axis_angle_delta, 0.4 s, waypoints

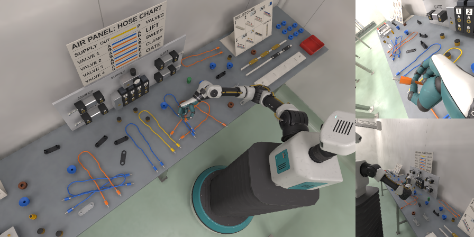R 474 -288 1057, 1 87 -48, 98 -10 -15, 0, tips 18 34 106, 20 51 108, 7 45 63, -10 43 56, -22 42 51. Base. Camera 636 298 2301, -9 -43 -90, -99 -3 11

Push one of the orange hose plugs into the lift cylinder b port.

position: 1.0 -6.0 6.5; rotation: 0.15 0.91 -0.38 26.6; thumb: 0.1 1.2 -0.7; index: 0.3 -1.4 -1.0; middle: 0.0 0.0 0.0; ring: 0.0 0.0 0.0; little: 0.0 0.0 0.0
base: 0.0 0.0 0.0
